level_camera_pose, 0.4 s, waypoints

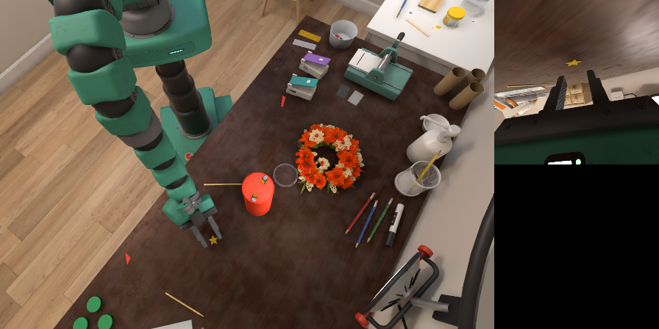R -135 798 74, 39 61 -69, 87 0 50, 36. Camera 832, -4 93 35, 100 4 0
R466700269539561431587500550036

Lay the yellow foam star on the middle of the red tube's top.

R467704269539561431587500549036
